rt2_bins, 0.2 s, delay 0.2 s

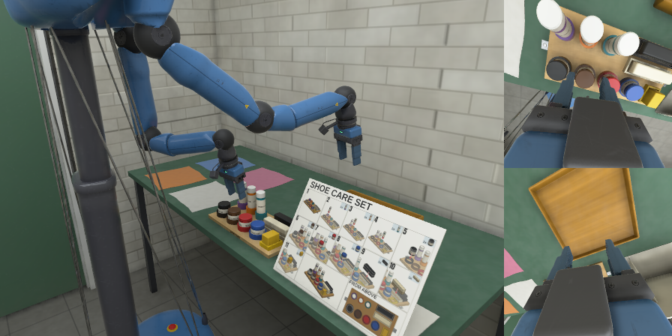R 713 -220 261, 17 0 -98, 0 -100 0, 64. L 354 -25 129, 21 7 -97, 31 -95 -1, 49. Base. Camera -127 -1206 680, 40 86 -33, 90 -43 -3

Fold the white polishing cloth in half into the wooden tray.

0 128 128 128 128 128 128 80 128 128 128 128 128 128 122 118 167 135
